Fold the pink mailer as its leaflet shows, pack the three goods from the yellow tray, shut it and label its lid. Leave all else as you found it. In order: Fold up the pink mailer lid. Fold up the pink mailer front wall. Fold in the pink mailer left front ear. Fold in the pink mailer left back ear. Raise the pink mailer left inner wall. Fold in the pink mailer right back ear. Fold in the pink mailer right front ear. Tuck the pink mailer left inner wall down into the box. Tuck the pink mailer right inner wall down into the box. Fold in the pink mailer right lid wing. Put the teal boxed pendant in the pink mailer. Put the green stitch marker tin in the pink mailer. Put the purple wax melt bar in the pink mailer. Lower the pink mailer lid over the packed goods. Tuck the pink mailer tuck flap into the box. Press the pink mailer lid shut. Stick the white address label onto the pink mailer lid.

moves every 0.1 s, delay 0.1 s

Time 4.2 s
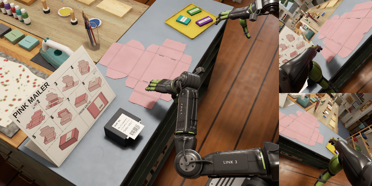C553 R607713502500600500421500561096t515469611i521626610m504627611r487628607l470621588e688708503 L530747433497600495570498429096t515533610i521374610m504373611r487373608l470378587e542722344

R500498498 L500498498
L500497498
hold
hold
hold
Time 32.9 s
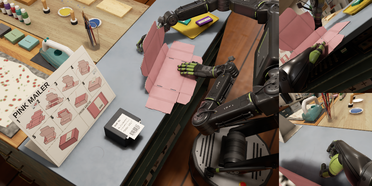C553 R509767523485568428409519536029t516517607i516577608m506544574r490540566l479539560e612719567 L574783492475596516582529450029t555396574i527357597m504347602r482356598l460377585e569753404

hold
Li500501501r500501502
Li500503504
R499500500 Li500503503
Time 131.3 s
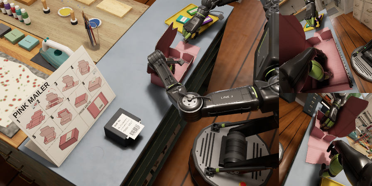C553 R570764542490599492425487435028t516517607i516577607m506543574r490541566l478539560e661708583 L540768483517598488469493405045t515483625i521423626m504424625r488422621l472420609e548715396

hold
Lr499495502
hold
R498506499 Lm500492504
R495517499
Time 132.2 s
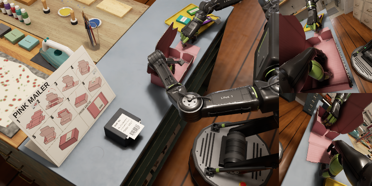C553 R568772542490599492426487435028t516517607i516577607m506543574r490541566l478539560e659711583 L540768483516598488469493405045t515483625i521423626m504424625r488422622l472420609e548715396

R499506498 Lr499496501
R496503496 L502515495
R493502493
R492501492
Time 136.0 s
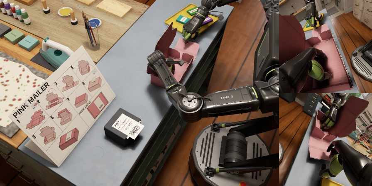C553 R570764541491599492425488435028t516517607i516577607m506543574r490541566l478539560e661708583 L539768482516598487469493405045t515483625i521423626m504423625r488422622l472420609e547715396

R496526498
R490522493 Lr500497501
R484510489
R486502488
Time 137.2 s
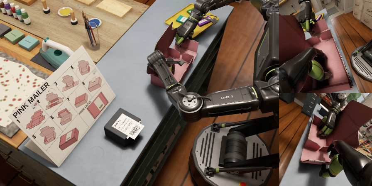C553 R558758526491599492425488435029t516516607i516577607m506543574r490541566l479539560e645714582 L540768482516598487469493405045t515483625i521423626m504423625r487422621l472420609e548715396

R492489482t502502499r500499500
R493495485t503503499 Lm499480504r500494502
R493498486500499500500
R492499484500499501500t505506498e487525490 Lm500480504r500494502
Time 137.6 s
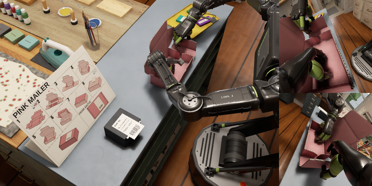C553 R554752520491599492425488434032t513513608i516577607m506543574r490541568l478539560e639713581 L539768482516598487469492405044t515483625i521423626m504425625r487424621l472420609e548714396

R492500485e488551481
R489505482t506508497r499498497e484566469 Lm500480503r500494501
R486510477498503500500t506508497e479563460
R488513480t506508497e486542469 Lm500480503
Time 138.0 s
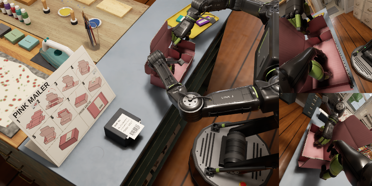C553 R551748513490599494427488432031t515514607i516577607m506543574r490542565l478539559e628735569 L539768482516598487469492405045t515483625i521423626m504424625r487423622l472420609e548714396

R494516490t504506497r500497500e498521485 Lm500480503
R504514508t504507497r501496500l501500502
R512511523
R517513531
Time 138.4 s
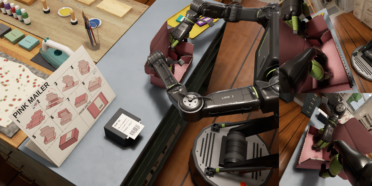C553 R550749512489599495426489433027t517518607i516577607m506543574r489541564l478539557e628738567 L539768482516598487469493405045t515483625i521423626m504423625r487422622l472420609e548714396

R517513532t501501499r500500501l501500503
R518511532 Lr500496501
R517508531t499499500l500500501 Lm499481503
R517498527503498504500t498497501r500501500l500500499
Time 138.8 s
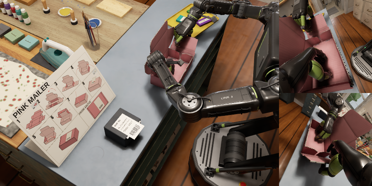C553 R558754527490599492426488434023t519522604i516577607m506543574r490539565l479539560e646735574 L539768482517598487469493405045t515483625i521423626m504423625r488422622l472420609e548714396

R517487523507496509500t497495502r500501500l500500499
R515485520509495512500
R513489519509494513500r500501501
R510494519509494513500 Lm498481503r499496501
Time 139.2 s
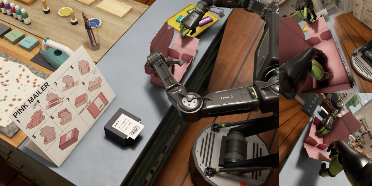C553 R564749537476597502432484429028t517518606i516577607m506543574r490539565l479539560e660726578 L539768482517598487469493405045t515483625i521423626m504423625r488422622l472420609e548714396

R508498519509495512500
R508503518509495512500e529480502
R507507518509495513500
R506510517509495513500
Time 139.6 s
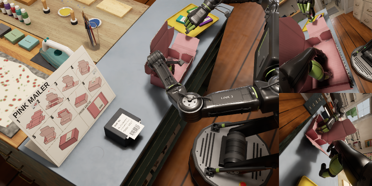C553 R567749545460591511440483422028t516517606i516577607m506543574r490540566l479539560e670719580 L539768482517598487469493405045t515483625i521423626m504423625r487422621l472420609e548714396

R506513516509495513500
R505516516509495513500
R504516515509495512500
R502510509506497507500 Lm499480504
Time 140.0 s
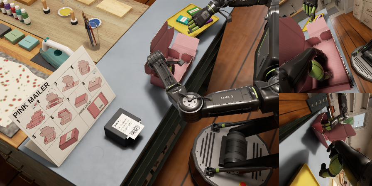C553 R569754553439577520451483415028t516517606i516577607m506543574r490540566l479539560e683727573 L539768482516598487469493405045t515483625i521423626m504423625r487422621l472420609e548714396

Lr500496501
R499501500501500500500
Lm500480504
hold
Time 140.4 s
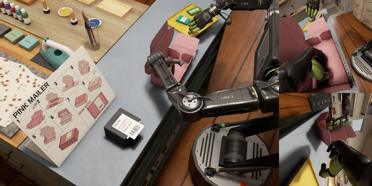C553 R570756555435573522453484413028t516517606i516577607m506543574r490540566l479539560e684728572 L539768482517598487469493405045t515483625i521423626m504423625r487422621l472420609e548714396

Rt500498503i500503505m500500503 Lr500496501
Rt502492511i500511513m499502518r500498510l500500502
Rt500483516i501525515m498522540r498508536l501499523
Rt496476513i504524510m498547546r496541553l498520545
Rt497480506i505513504m499559531r497565543l491554543
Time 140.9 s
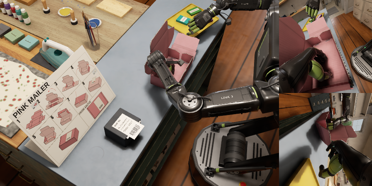C553 R570756555435573522453484413044t518509617i516590621m505546595r490538580l479537565e684728572 L539768482517598487469493405045t515483625i521423626m504423625r488422621l472420609e547714396

Rt501488501i504502502m500544511r497558519l492560522
Rt501496499m500521500r501526502l494545498 Lr500496502
Rt500498500i500502500r501511498l501516495
Rl501508496
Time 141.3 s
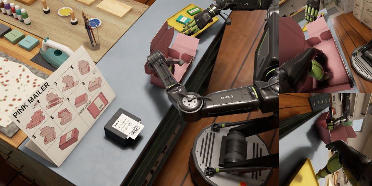C553 R570756555435573522453484413096t516488623i521603625m504605626r487602623l471599605e684728572 L539768482517598487469493405045t515483625i521423626m504423625r488423622l472420609e547714396

Rt499504501i500498500m500497500r500499499l501501500 Lm499480503r500496501
R495496492t500507502m500498500
R489492482499500500500t500513503i500495501m500497500r500493500l500496502
R486489477498500501500t501517503i500495501m500496500
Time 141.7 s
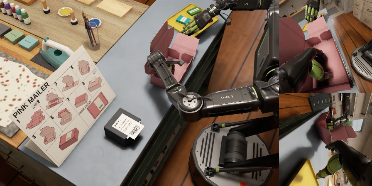C553 R569755553436573522453484413095t515492624i521599626m504603625r487602622l472601604e683727573 L539768482516598487469493405045t515483625i521423626m504423625r488423622l472420609e548714396

R486489476t501517502i500495501m500495501r500497500
R486490475498499501500t500512501r500498500l500499501
R486490475497499502500t500508500i500500499m500498500r500498500l500499501
R486490475497500502500m500498500
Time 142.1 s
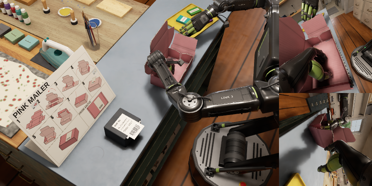C553 R562750542435573519453481414068t515511627i520589628m504598626r487598622l472599605e673728576 L539768482516598487469493405045t515483625i521423626m504423625r488423622l472420609e548714396

R486491475497500502500i500502499l500498501
R486494475496500502500t500502500i500502499m500499500r500498500
R486497475496500502500t500501499i500502498 Lm498480503
R486501475495500503500t500501499l500499500e481523488
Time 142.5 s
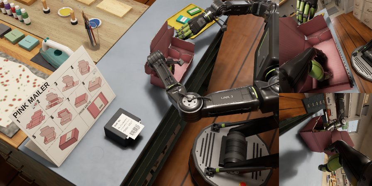C553 R556747531433572516454475415061t515515627i520586629m504595626r487596622l472597606e663739572 L539768482516598487469493405045t515483625i521423626m504423625r488423622l472420609e548714396

R487505475494500503500t500501499m500499499r500499500
R488509477493500504500t500504499i500499499m500496500r500496500l500497501 Lm498479503
R488511477493500504500t500506498i501498499m500493499r500493500l500495502 Lr500496501
R491512483495500503500t500510497i501494498m500490499r500489500l500490503
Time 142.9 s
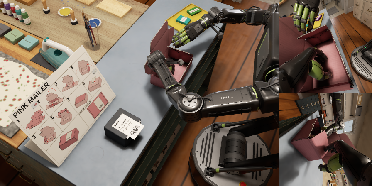C553 R551749521429570510455467417058t516517626i520584627m504594625r487594622l472595607e659747567 L539768482516598487469493405045t515483625i521423626m504423625r487423622l472420609e547714396

R494510490497500502500t500510497i501492498m500489499r500489500l500489502
R496509495498499501500t499492500i501499499m500491500
R497509496498499500500t499490501i501499500m500498500r500497500l500498500
R498509496500500499500i501501501m500500501r500497500l500498500 Lm499480503
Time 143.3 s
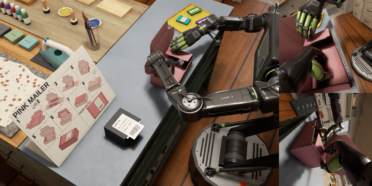C553 R548753516427568506457461419039t516525623i520577625m504582625r487582622l472583610e658753561 L539768482517598487469493405045t515483625i521423626m504423625r487422622l472420609e547714396

R498509498503500499500t500499501i501498501m500497501r500496500l500498500
R498510499504500498500t500501500r500496500l501496500
R498510499504500498500i501500500m500495500r500497500 Lr500497500
R499506499t500503499i500498499m500501499r500496500l500495500e498500500
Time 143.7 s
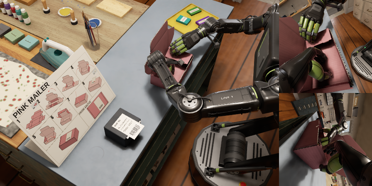C553 R547758514428569508456464418045t515517624i521577626m504578626r487577622l472580610e657755559 L539768482516598487469493405045t515483625i521423626m504423625r487422622l472420609e547714396

R499503500501500499500t501506499i500496499m500501499e499498501
Re499499500 Lr500497501
Rt501505500i500496500m500499500r500498500l500498500
Rt500505500i500496500
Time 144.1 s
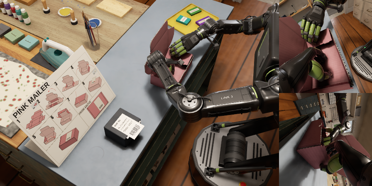C553 R547759514429570509456466417042t515520624i521576625m504579625r487574622l472576610e656755559 L539768482517598487469493405045t515483625i521423626m504423625r487422621l472420609e548714396

Rm500498500r500498500
Rt501506499i500495499m500498500r500498500l500498500
Rt501504499i500496499
Rt501503500i500497500
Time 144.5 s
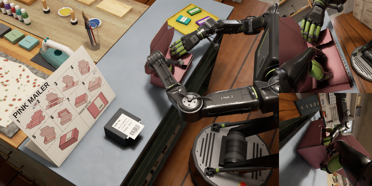C553 R547759514429570509456466417040t515521624i521575625m504577625r487572622l472574610e656755559 L539768482517598487469493405045t515483625i521423626m504423625r487422621l472420609e548714396

Rt500501500i500499500m500501500
hold
R500503501501500500500t501508499i500495500m500499500 Lr500498501
R500507502502500499500t501514497i500492499m500497500
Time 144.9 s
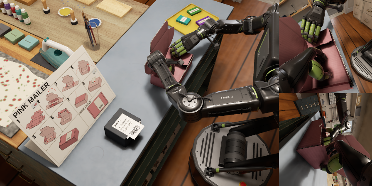C553 R547759514429570509456466417041t515520624i521575625m504577625r488571622l472573610e657755559 L539768482517598487469493405045t515483625i521423626m504423625r487422621l472420609e548714396

R501510502502500498500 Lm499481504
R501511502502500498500t503513497i500491498m500496499r500498500l500498500
R501509503t504512498i500491498m500496499r500497500 Lr500498502
R501507503t505511498i500492499l500497500
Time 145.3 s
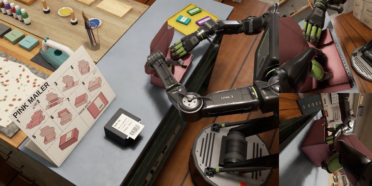C553 R548762515430570512455469416029t513528622i521570625m504574625r488571622l472573610e657755559 L539768482517598487469493405045t515483625i521423626m504423625r487423621l472420609e548714396

R502506503t504511498i500492499m500496500r500497500
R502505503t504511498i500492499m500496500l501497500 Lr500497501
R501506504500499501500i500490498m500496500r500497500l501497500
R501508504501499502500t504509498i500488497m500497500r500497500l500496500
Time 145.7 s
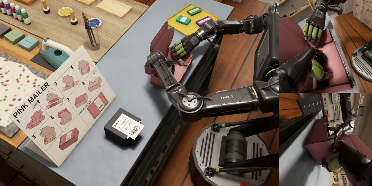C553 R549764517430570512455469416018t514535622i521567625m504569624r488567622l472569610e659754560 L539768482516598487469493405045t515483625i521423626m504423625r487423622l472420609e548714396

R500510503502499502500t504509497i500486496m500496499r500496499 Lr500497501
R500511504502498502500t504508498i499485496m500495499l500497500
R500513505502498502500r500496499
R500514505502498501500l501497499
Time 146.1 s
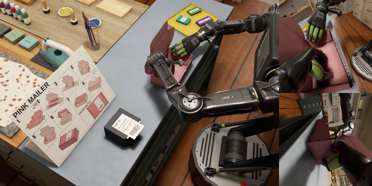C553 R549765517425566511460468414013t514538621i520565625m504566624r487566622l472566610e662752562 L539768482516598487469493405045t515483625i521423626m504423625r487422622l472420609e548714396

R500513505501499500500t505508498m500496499r501495499
Lm500481503
hold
Rt503510497i501491498r500496499l502498500 Lr500499500
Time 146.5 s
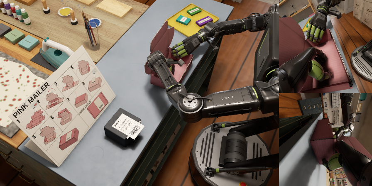C553 R549766518423564511462468413010t514539621i520563624m504565624r487566622l471567609e662752562 L539768482516598488469493405046t515483625i521423626m504422625r487422622l472420609e548714396

hold
R499510504502500500500 Lm500482503
R499510503503500502500
R500510502504500504500e505501499
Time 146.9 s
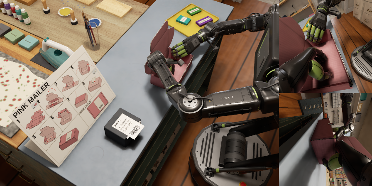C553 R549766518423562512462469413010t514539621i521563625m504565624r487566622l471567610e663752562 L539768482516598487469493405046t515483625i521423626m504422625r487422622l472420609e548714396

R500511502505500505500 Lr500500501
R500512502505500505500
R500512502506500506500t502511497i499492498m500497500 Lm500482504
R500512501506499506500
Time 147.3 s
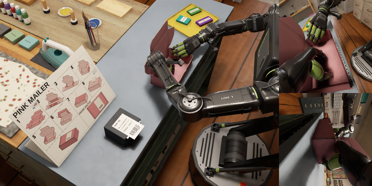C553 R549765518421559514463471412008t515539622i522560624m504564624r487565622l472566610e663752562 L539768482516598487469493405045t515483625i521423626m504423625r487422621l472420609e547715396

R500513501
hold
hold
R500513501504498506500
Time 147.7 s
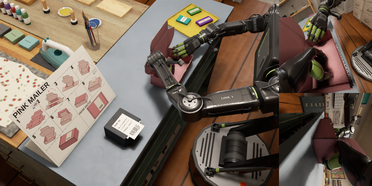C553 R549765518420558515463472411006t515540622i521559624m504563624r487565622l472565609e664753561 L539768482516598487469493405045t515483625i521423626m504423625r488422622l472420609e547715396

R500514501504498507500
R500515501504497508500
R501516501505497508500
hold
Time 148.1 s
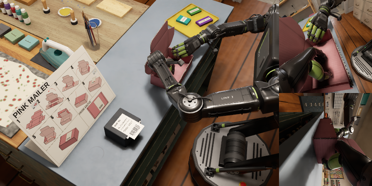C553 R548765518418555515464471411007t516539622i521559624m504562624r487565622l473565609e664752561 L539768482516598487469493405045t515483625i521423626m504423625r487422622l472420609e547715396

hold
R500512501
R500508501t501509497i500495499r500497499l500499500
Rt500503499i500498500m500499500r500499500
